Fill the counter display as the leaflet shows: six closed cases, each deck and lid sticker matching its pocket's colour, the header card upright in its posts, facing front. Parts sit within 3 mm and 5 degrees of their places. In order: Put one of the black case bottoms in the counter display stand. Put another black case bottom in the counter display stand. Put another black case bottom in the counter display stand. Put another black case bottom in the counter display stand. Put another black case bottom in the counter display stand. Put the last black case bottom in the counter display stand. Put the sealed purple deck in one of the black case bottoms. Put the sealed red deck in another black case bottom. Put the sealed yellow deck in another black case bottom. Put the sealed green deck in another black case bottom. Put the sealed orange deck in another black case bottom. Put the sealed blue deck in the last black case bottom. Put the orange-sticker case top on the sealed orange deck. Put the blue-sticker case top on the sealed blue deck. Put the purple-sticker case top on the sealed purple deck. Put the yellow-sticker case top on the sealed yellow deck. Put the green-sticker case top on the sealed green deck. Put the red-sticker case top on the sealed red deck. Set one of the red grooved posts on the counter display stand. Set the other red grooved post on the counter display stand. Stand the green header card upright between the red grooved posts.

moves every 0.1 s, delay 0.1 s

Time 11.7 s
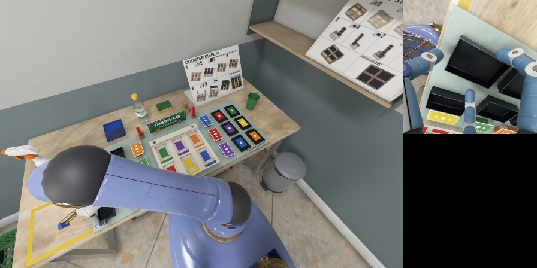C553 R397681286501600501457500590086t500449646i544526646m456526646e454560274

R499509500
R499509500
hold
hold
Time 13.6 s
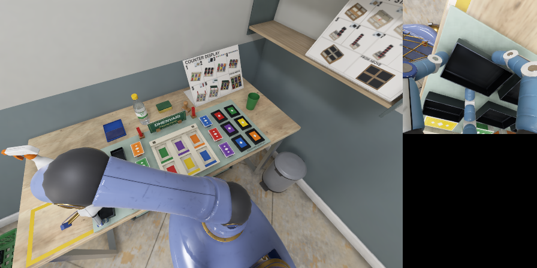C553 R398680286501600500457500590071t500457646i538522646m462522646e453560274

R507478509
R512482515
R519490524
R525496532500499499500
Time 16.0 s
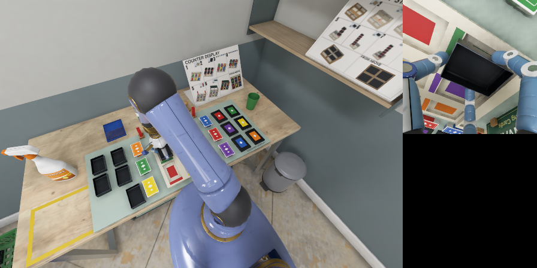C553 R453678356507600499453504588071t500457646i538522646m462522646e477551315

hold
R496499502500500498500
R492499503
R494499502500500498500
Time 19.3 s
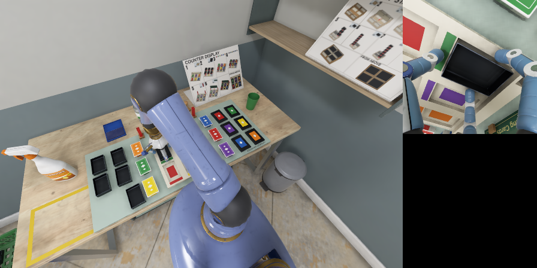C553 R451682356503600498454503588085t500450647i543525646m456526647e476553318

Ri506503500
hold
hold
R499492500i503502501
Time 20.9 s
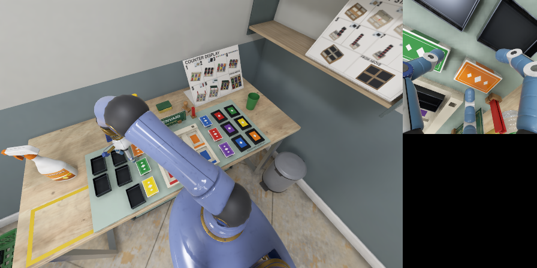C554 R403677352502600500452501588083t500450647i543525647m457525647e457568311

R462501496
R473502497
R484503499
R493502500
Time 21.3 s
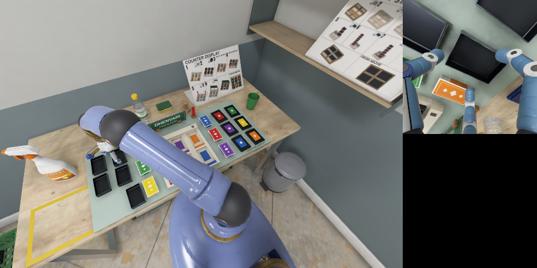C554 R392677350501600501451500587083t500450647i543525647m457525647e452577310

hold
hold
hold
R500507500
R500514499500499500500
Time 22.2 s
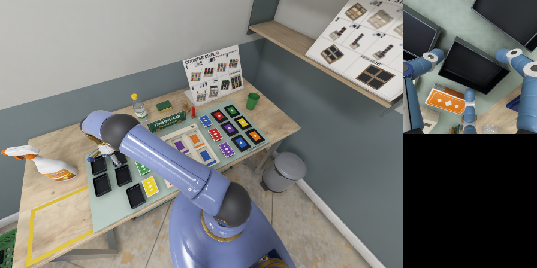C553 R392684350501600501450499587083t500450647i543525647m457525647e451580311

hold
Rt500503500i498499500m502499500
Rt500508500i493496500m507496500
Rt500512500i490494500m510494500
R500500500t500502500i497498500m503498500
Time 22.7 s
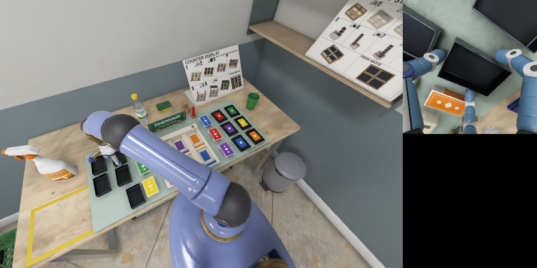C554 R392684350500600501450499587073t500456647i539522647m461522647e451580311

Rt500503499i495497499m505497499
hold
Rt500505499i494496499m506497499
Ri494497499m506497499
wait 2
R500498500
R500495500
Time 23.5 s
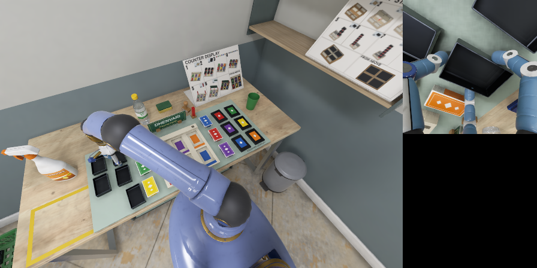C554 R392684350500600501450499587072t500457646i538522647m462522646e451580311

R502486500
R506479501
R513477503
R521482505
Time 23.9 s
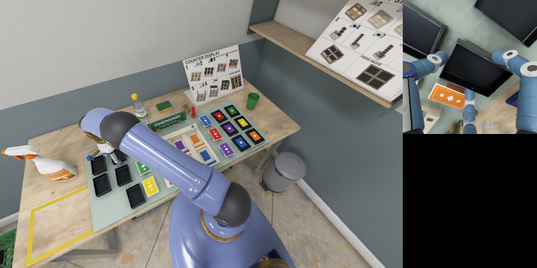C553 R394677351500600501450499587072t500457646i538522647m462522646e454574310

R532489507500500499500
R542496509
R548499510500501498500
R550499511
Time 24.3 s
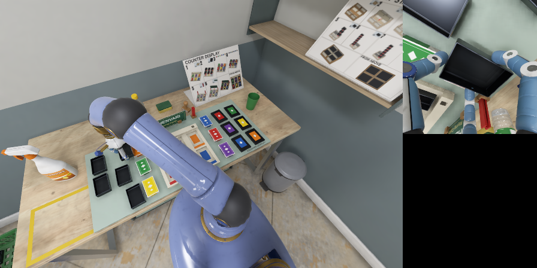C554 R412674355501600501451499587072t500457646i538522647m462522646e462563312

R551499511
R551500511500500498500
R550500511
R550500511499500498500
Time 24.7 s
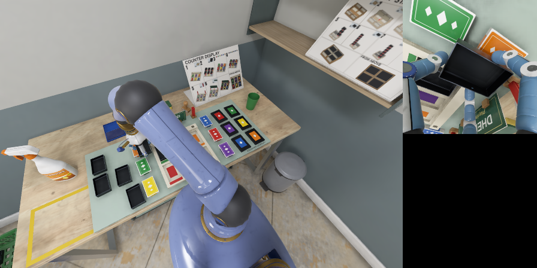C554 R435674360503600502451500587072t500457646i538522647m462522646e472554314

R551499511499501498500
R551499511500501498500
R550500511500500498500
R547500511
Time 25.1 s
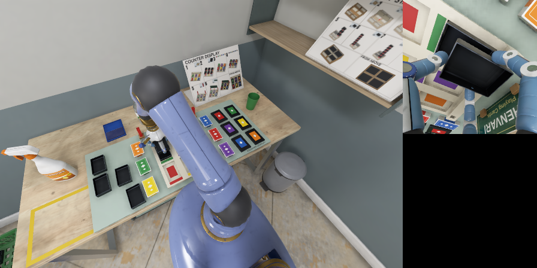C553 R458674365505600501452501588072t500457646i538522647m462522646e482549318

R540502509500500498500
R530504506
R518509504
R509513502
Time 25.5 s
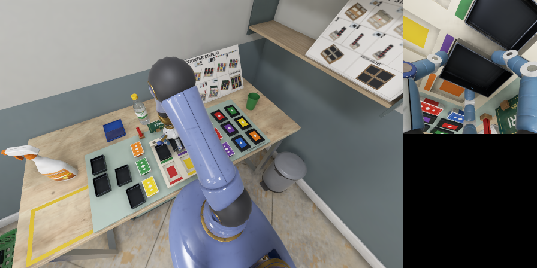C553 R471676368506600501452502587072t500457646i538522647m462522646e487549321

R503509501
hold
hold
hold
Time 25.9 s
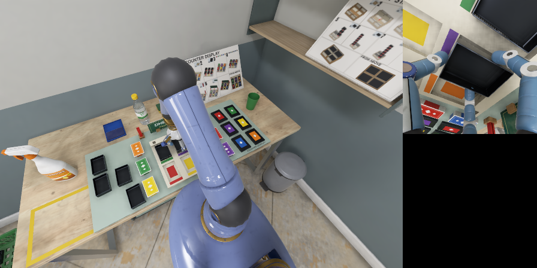C554 R472678368507600501452502588072t500457646i538522647m462522646e487550323

hold
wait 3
R499489499e499495493
R496479499
R489480497
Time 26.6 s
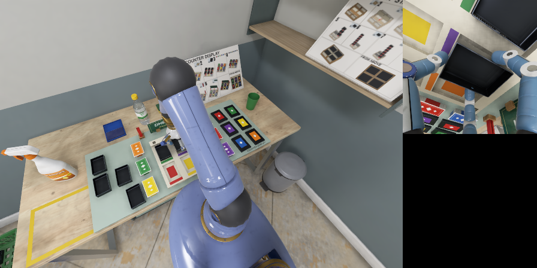C553 R471673368506600501452502588072t500457646i538522647m462522646e487548320

R481485496
R470492494
R460497492499500501500
R454500490
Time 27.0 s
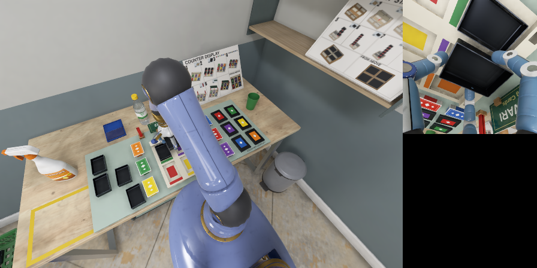C553 R456670364506600500452503588072t500457646i538522647m462522646e482548316

R452500489500500502500
R450500489
R451500490
R451500489500499502500
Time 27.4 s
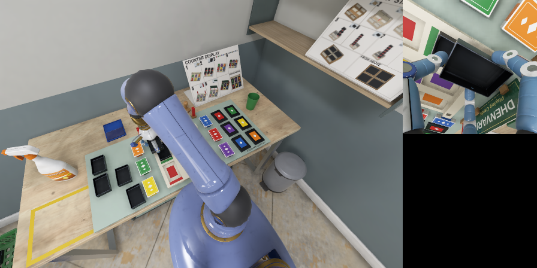C554 R434670359505600500452502588072t500457646i538522647m462522646e473553313

R451500489
R452500490500500502500m507498499
R451500489
R451500489501500502500
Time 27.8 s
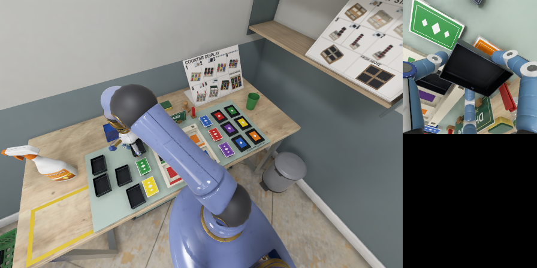C554 R415670355503600500451501587072t500457646i538522647m462522646e463561311

R452501490
R458505491500499502500
R466510493
R477515496
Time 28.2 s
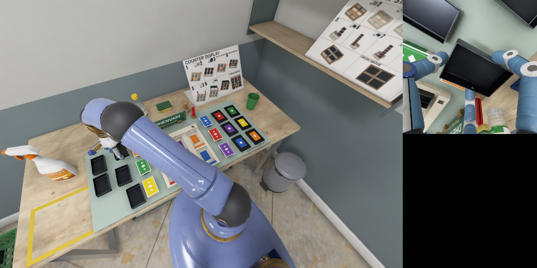C554 R394673351502600501451500587072t500457646i538522647m462522646e455572310

R487519498
R494519499
R498517499
R500514500
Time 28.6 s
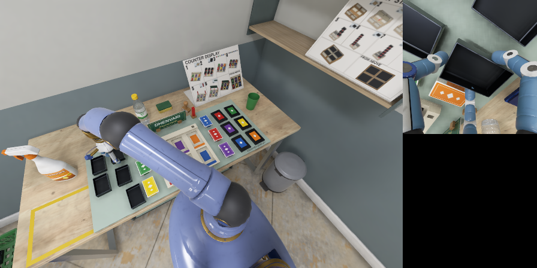C554 R392680350501600501450500587072t500457646i538522647m462522646e451579311

R500512500
R500507500500500501500
hold
hold
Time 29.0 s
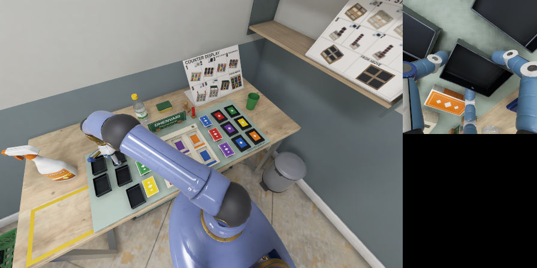C554 R392683350500600501450499587072t500457646i538522647m462522646e451580311

Rt500503500i495498499m504497499
Rt500501500i498499500m501499500
Rt500499500i501500500m499500500
Rt500499500i501501500m499501500
Rt500498500i502501500m499501500
Rt500497500i502501500m498502500
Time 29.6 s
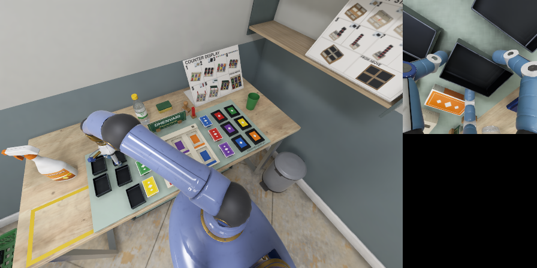C554 R392683350500600501450499587074t500456646i540523647m461523646e451580311

Rt500494500i505503500m495503500
Rt500492500i506504500m494504500
Rm495503500
hold
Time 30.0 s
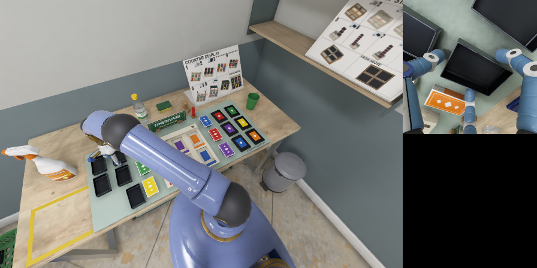C554 R392683350500600501450499587088t500448646i545526647m455526647e451580311

hold
hold
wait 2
R500493500
R500485500
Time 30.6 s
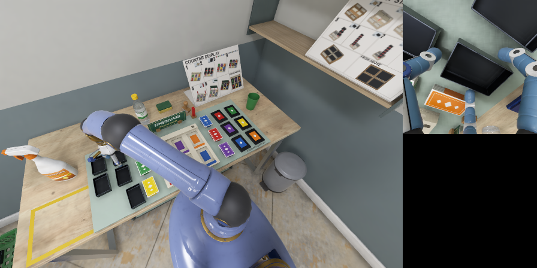C554 R392681350500600501450499587091t500447646i546527647m454527647e451579311

R500479500
R500477500t500503500i498499500m502498500
R500481500i497498500m503498500
R500487500t500505500i494496500m506496500
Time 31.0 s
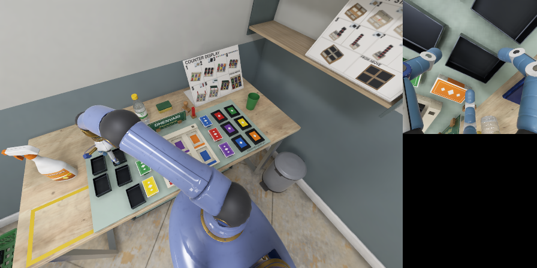C553 R392673350500600501450499587087t500449646i545526647m456526647e453574310

Rt500501500i500499500m501500500
R500498500t500504500i495497500m505497500
Rt500500501i501501500m499501500
Rt500499500
R500501500t500499500
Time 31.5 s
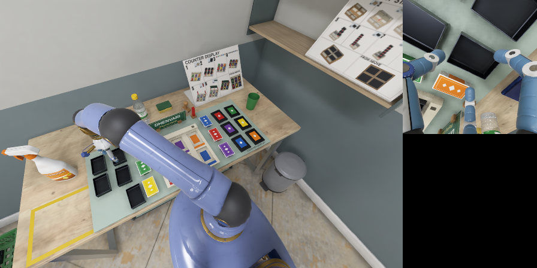C554 R392672350500600501451499587082t500451647i543524647m458525647e453574310

R500509501
R499517502501500501500
R499520501
R500520500500500501500
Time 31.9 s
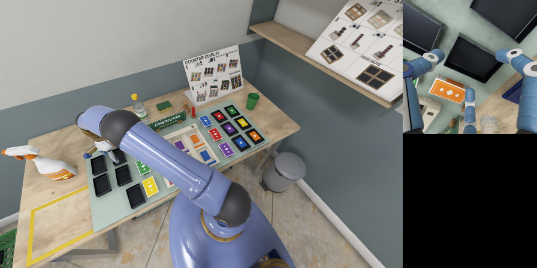C554 R391678351500600502450498587083t500451647i543525647m458525647e452577311

R500516501
R500512501
R500506500
hold
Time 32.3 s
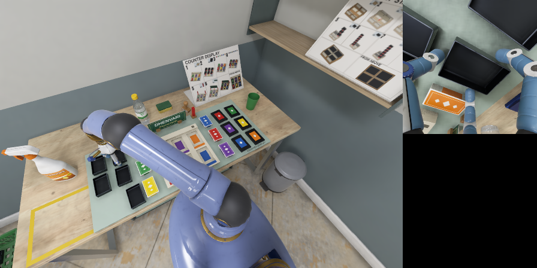C554 R391684351499600501450498587083t500451647i543525647m458525647e451580312

hold
Rt500503500i498499500m502498500
Rt500508500i493496500m507496500
Rt500512500i490494500m510494500
Rt500502500i498499500m502499500
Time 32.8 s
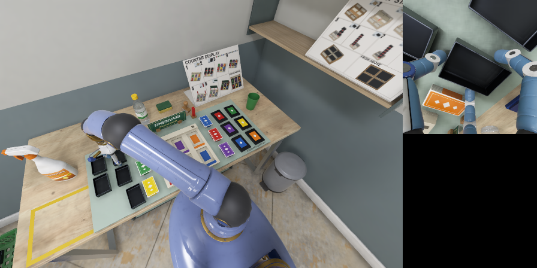C554 R391684351499600501450498587072t500457647i539522647m462522647e451580312

Rt500503499i495497499m505497499
hold
Rt500505499i493496499m507496499
Ri494497499
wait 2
R500498500
R500495500
R502486500
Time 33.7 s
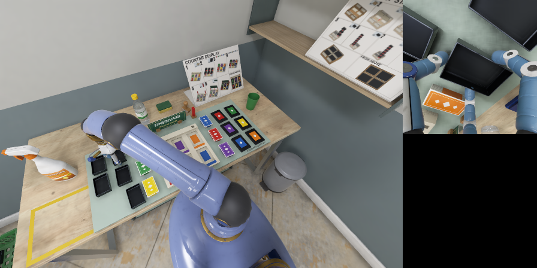C554 R392682351499600501450498587071t500457646i538522647m462522647e451579311

R505479501
R513478503
R521483504
R532490506500500499500
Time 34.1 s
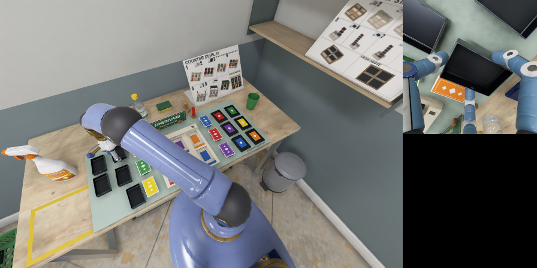C554 R397674352499600502450498587071t500457646i538522647m462522647e456571311

R542496508
R549499510500501498500
R551499510
R551499510499500498500
